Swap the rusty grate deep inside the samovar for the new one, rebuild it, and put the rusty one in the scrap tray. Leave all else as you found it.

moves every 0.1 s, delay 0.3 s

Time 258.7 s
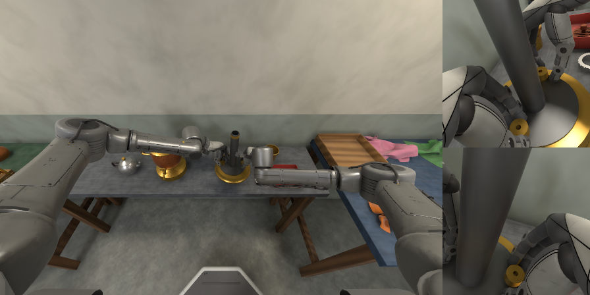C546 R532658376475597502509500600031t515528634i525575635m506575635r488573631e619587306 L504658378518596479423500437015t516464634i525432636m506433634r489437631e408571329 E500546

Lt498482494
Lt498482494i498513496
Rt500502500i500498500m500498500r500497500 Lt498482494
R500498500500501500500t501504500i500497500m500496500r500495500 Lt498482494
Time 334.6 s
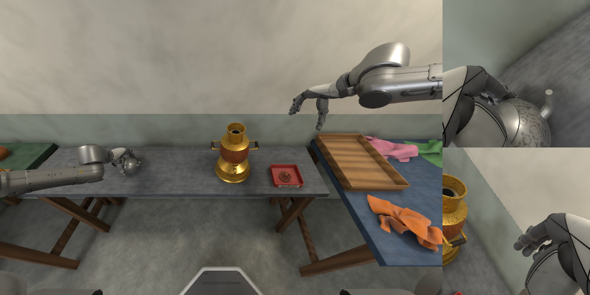C546 R579583367501600500454500589094t510496634i525607636m507606635r488606631e639505274 L383663380500600500496500400093t510503634i525393636m506395635r489394631e357565284 E500546

Lt501474501i499512503m500506500
L501494499t501473500i499512503m500509500
L501486499t500476500i499511502m500516500r500502500
L503473500t500477500r500503500
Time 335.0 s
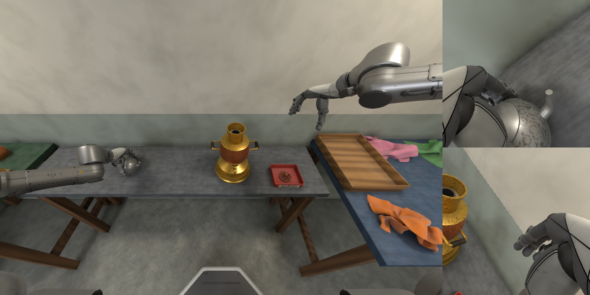C546 R579583367501600500454500589094t510496634i525607636m507606635r488606631e639505274 L383663380500600500496500400089t510499634i525393636m506395635r489397631e357565284 E500546

L507459499t500476499m500514499r500501500e497469500
L517451499t500473499i500507501m500511499
L527450499t500471499m500510499
L539457499t500471500i499505501
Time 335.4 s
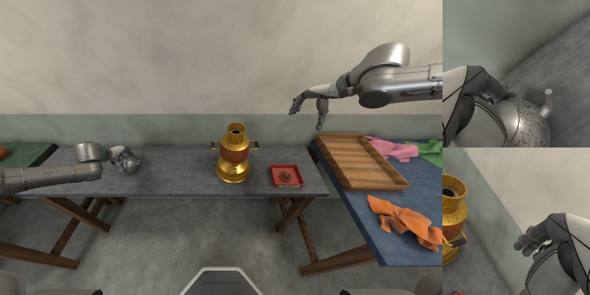C546 R579583367501600500454500589094t510496634i525607636m507606635r488606631e639505274 L383659379500600500496500400087t510500634i525397637m506397636r489398631e356562283 E500546

L547464499t500471500
L551471499499500500500t500472500
L553473499t500473500i499507501e510493520
L553473499t499474499
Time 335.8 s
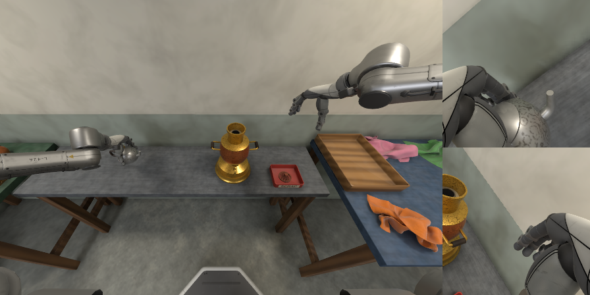C546 R579583367501600500454500589094t510496634i525607636m507606635r488606631e639505275 L395639379500600500496500400086t510500634i525398638m506397635r489398631e356549284 E500546

L553473499t499474499
L553474498t499474499
L553474498500500500500t499473499
L553474499t499473499e522495531
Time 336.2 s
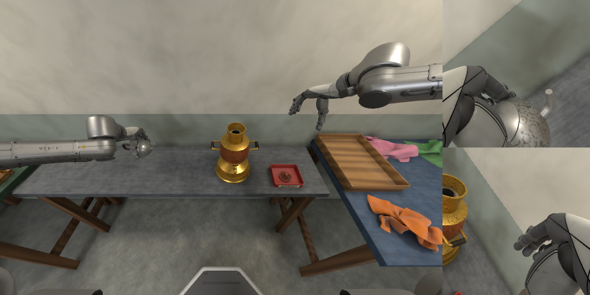C546 R579583367501600500454500589094t510496634i525607636m507606635r488606631e639505274 L414629379500600500496500400087t510499634i525396637m506396635r489398631e359547289 E500546

L553474499t499473500
L553473499t499473500
L553473498t499473500
L552474498t499472500
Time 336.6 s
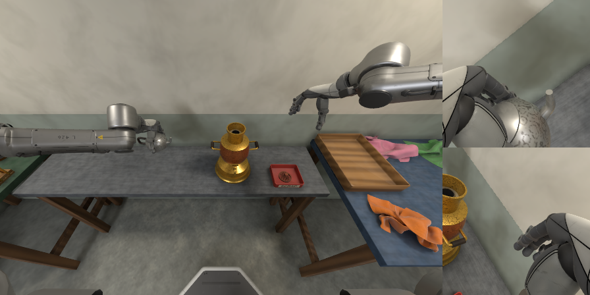C546 R579583367501600500454500589094t510496634i525607636m507606635r488606631e639505274 L438618378500600500496500400087t510500634i525397637m506397635r489398631e368546303 E500546

L552474499t499472500e534491532
L552474499t499472499i500506501e539490532
L553473499t499472499e540488530
L552474498t499472499e542490528
